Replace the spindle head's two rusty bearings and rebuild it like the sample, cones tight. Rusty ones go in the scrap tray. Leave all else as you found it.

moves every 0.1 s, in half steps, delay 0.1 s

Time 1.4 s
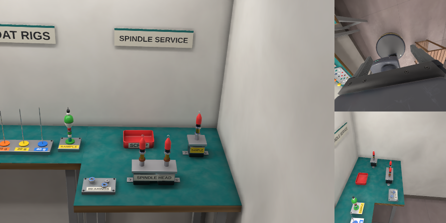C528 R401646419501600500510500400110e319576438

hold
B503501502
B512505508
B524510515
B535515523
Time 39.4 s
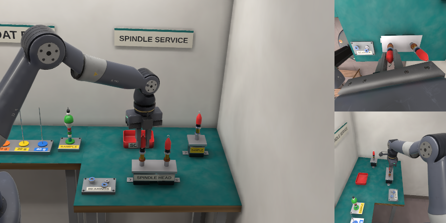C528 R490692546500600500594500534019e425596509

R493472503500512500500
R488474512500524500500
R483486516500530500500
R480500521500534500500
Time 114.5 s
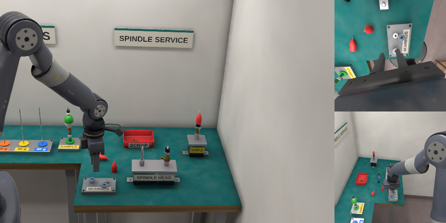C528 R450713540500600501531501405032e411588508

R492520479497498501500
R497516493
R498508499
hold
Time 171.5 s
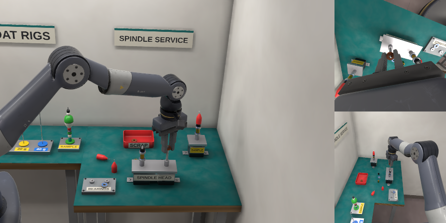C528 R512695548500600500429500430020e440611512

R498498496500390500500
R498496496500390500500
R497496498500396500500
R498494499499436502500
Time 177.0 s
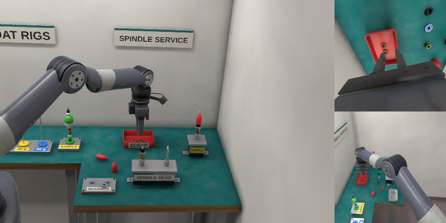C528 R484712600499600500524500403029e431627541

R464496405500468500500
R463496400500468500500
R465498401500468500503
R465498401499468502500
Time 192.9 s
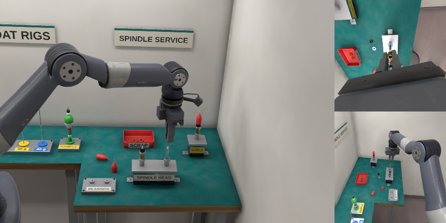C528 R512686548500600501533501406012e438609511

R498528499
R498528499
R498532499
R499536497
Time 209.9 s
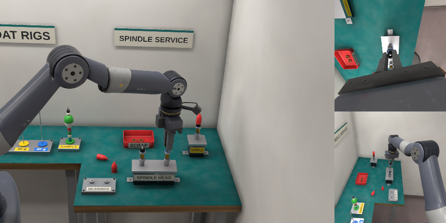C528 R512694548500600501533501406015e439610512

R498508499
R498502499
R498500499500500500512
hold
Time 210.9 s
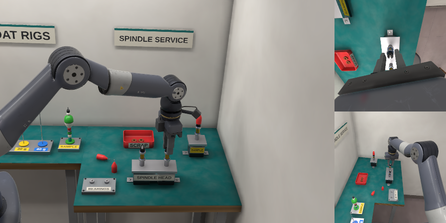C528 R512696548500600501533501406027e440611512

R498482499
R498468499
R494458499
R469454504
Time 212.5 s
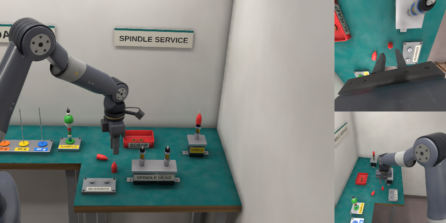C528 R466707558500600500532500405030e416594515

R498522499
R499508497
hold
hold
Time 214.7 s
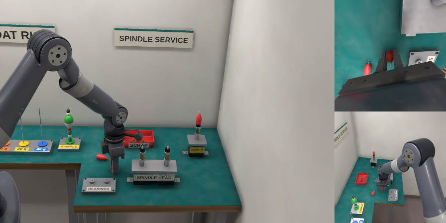C528 R466727558500600500533500405019e425603523

R498488499
R499480497
R499472497500498500500
R501452498500486500500
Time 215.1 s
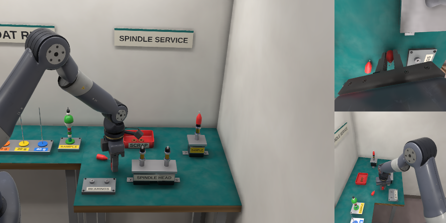C528 R466724557500600500533500406019e424602522

R506430499500474500500
R512420496500468500500
R518418494502466501500
R528424493502466501500
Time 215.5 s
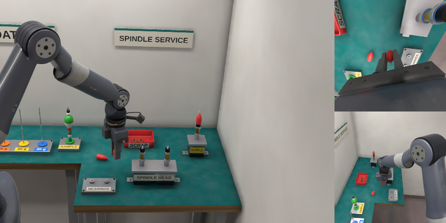C528 R467709557500600500551500414019e419596517

R536428491500466500500
R541438490500464500500
R547446489500464500500
R550456488500466500500
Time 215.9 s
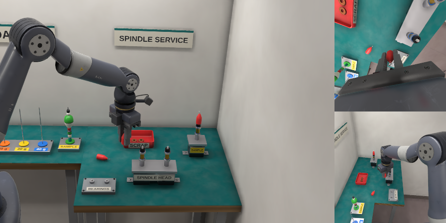C528 R476694555500600500572501431019e417593512

R552464488500466500500
R559468487500464500500
R566472484500464500500
R573476484500466500500
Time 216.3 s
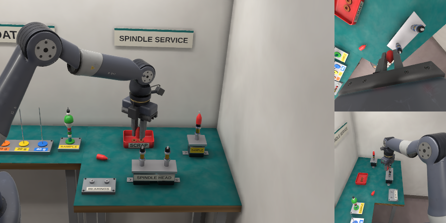C528 R488686553499600500588501452019e422595511

R581480482501466498500
R581484482501466498500
R579488483500466500500
R555500487500472500500
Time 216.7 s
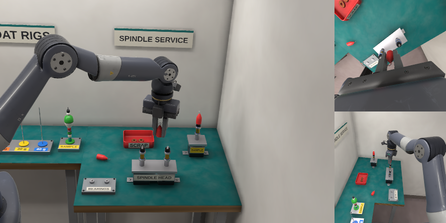C528 R506682549499600500597501477019e432603511

R529510492501480498500
R509512496501490498500
R501510498501496498500
R498508499
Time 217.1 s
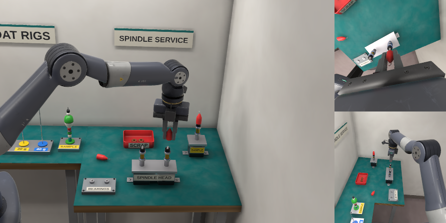C528 R512684548499600500599501489019e438608511

hold
hold
hold
R495510497
R496520495497500501500
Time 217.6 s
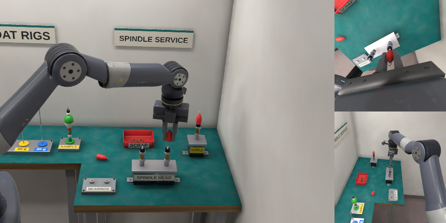C528 R512685548500600500599500490019e438608511

R498526496
R498528499
R497520498
R497508498501508498500
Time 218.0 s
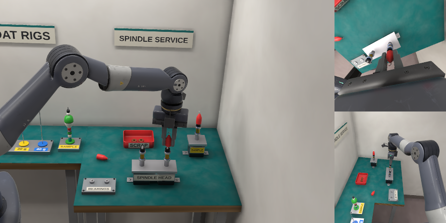C528 R512691548499600499599501490019e439610512

R499500497501544498500
R499500497500582500500
R499500497500598500500
R498500499498604499500
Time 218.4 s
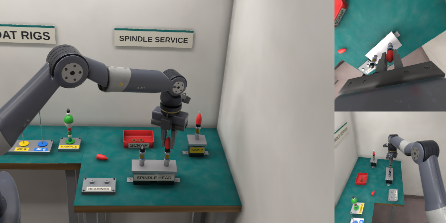C528 R511692548500600500591500459019e439610512

R498500499498606499500
R498500499498604499500
R498500499498602499500
R498500499498602499500
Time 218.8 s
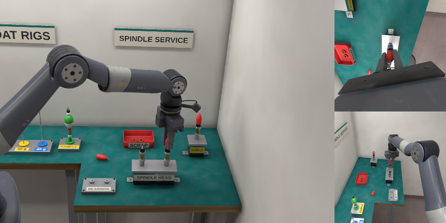C528 R511692548499600500535500406019e439610512

R498500499498604499500
R499500497498604499500
R499500497497604501500
R501500498497604501500
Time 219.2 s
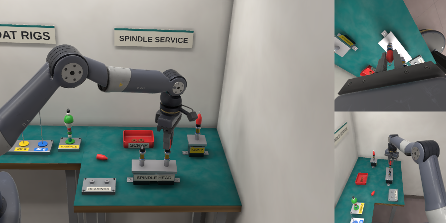C528 R511692548500600501458500409019e439610512

R500500500496604500500
R500500500497604498500
R501500498498602499500
R501500498498604499500
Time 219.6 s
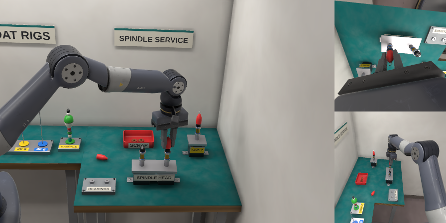C528 R511692548500600500406500465019e439610512

R501500498498604499500
R501500498498604499500
R501500498498604499500
R501500498498596499500
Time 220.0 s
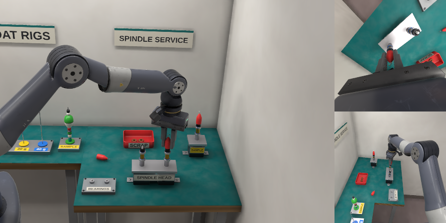C528 R511692548499600500409499542019e439610512

R501500498498560499500
hold
R501500498498504499500
hold
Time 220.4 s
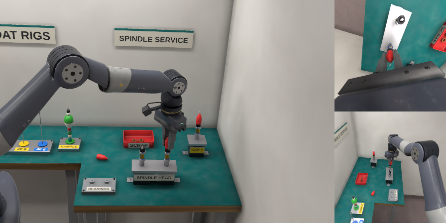C528 R511692548499600500438499578019e439610512

hold
R499500497498482499510
R499500497500462500509
R499500497500432500500
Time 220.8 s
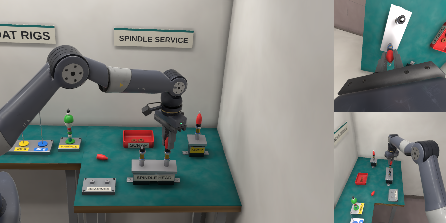C528 R511692548499600500435500576020e439610512

R498498499500406500500
R497498498500396500500
R497498498502392501500
R498498499502392501500
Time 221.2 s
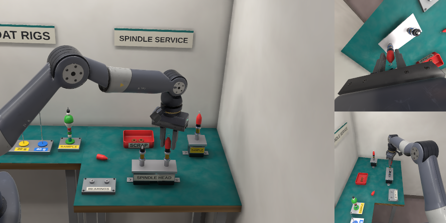C528 R511692548499600499402500522028e439610512

R501498498502392501500
R499498497502392501500
R499498497502392501500
R498498499502392501500
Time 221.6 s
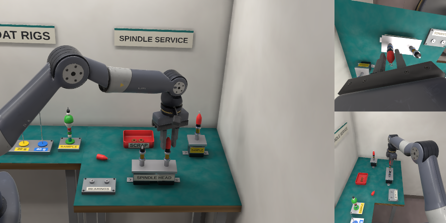C528 R512692548499600499417499444028e439610512

R498498499502390501500
R498498499502392501500
R498498499502394501500
R498500499502392501500
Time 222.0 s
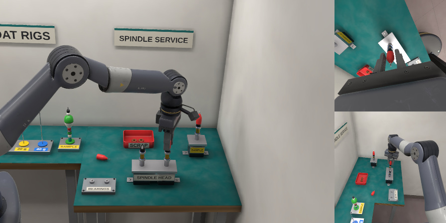C528 R511692548499600499484499401028e439610512

R499500497502390501500
R499498497502392501500
R498498499502392501500
R498498499502390501500
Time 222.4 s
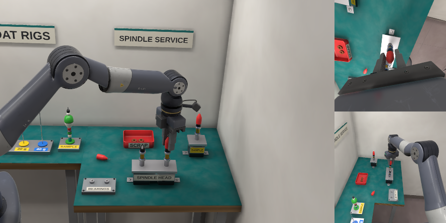C528 R512692548499600499561500421028e439610512

R498498499503394499500
R499498497503392499500
R498498496500392500500
R498498499500392500500
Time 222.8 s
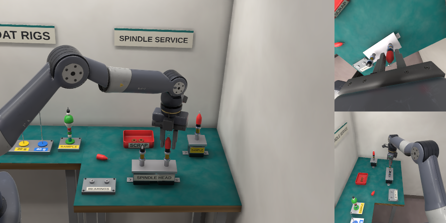C528 R512692548499600500600501491028e439610512

R498498499502392501500
R498498499502392501500
R499498497502392501500
R498498499502392501500
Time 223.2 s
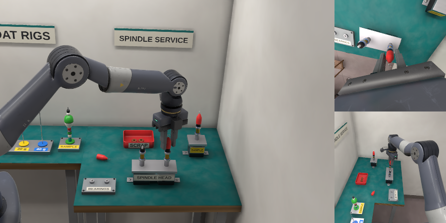C528 R511692548499600499575501567028e439610512

R498500499502392501500
R498500499503392499500
R499498497503400499500
R499496497500438500500
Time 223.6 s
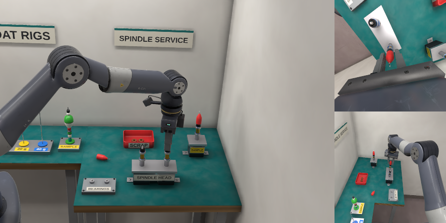C528 R511692548499600500502500600028e439610512

R498498499500478500500
hold
R499498497500502500472
R499498497
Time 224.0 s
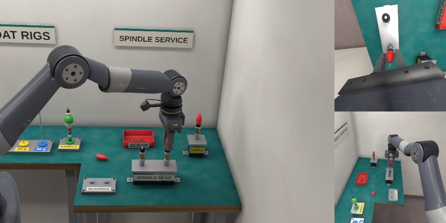C528 R511692548499600500474500597028e439610512

hold
hold
hold
hold
R497500498500546500500
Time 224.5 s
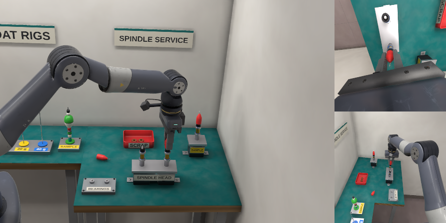C528 R512692548499600499475500597019e439610512

R497500498498592499500
R498500499498608499500
R498502499498610499500
R498502499498610499500
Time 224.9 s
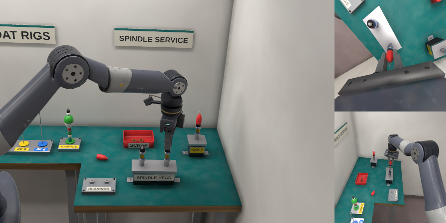C528 R511692548499600500539500592019e439610512

R498502499497610498500
R498502499496612500500
R498500499497610501500
R498500499498610499500
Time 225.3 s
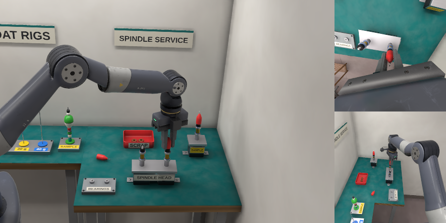C528 R511692548500600500590500543019e439610512

R498502499498612499500
R500502500497610501500
R500502500498610499500
R500502500498608499500
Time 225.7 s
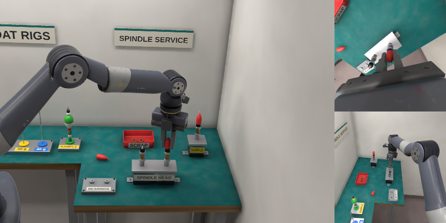C528 R511692548500600499592500462019e439610512

R500500500498610499500
R501500498498610499500
R501500498499610497500
R501502498499610497500
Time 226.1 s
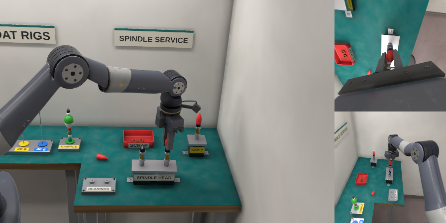C528 R511692548499600500534500406019e439610512

R501502498498610499500
R501500498497610498500
R501500498497608498500
R501500498497610498500
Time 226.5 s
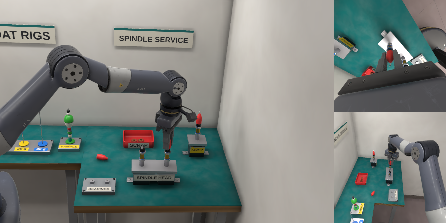C528 R511692548499600500454500411019e439610512

R502500497498612499500
R500500496498612499500
R500500496497612501500
R500500496497610501500
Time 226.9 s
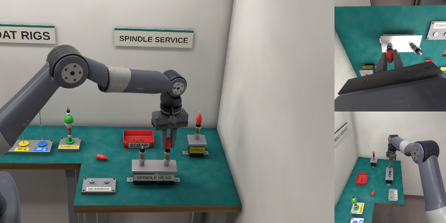C528 R511692548500600500403500475019e439610512

R499500497497608501500
R499500497497608501500
R499500497497604501500
R499500497497564501500
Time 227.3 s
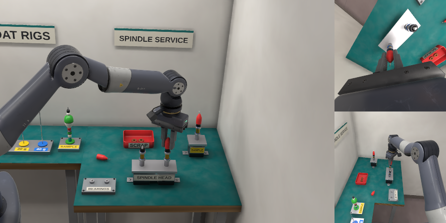C528 R511692548500600500417500555019e439610512

hold
hold
hold
R498500496500484500510
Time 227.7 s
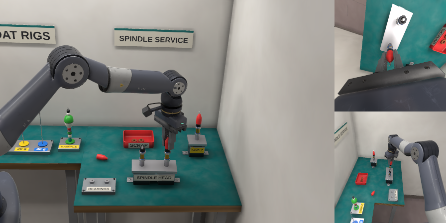C528 R511692548499600500435500576019e439610512

R498498496500464500509
R499498497500434500500
R498496499500406500500
R498498499502394501500
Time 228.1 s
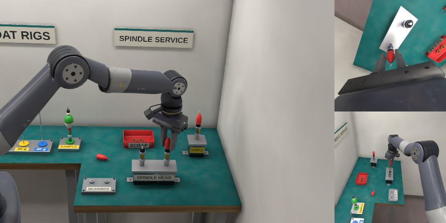C528 R512693548499600499417500556028e439610512

R498498499502392501500
R499498497502394501500
R498498499502394501500
R498498499502392501500
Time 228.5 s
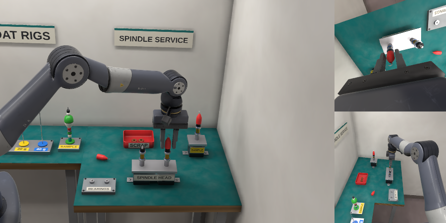C528 R511692548499600499402499479028e439610512

R498498499502392501500
R498498499502392501500
R499498497502392501500
R499500497502392501500
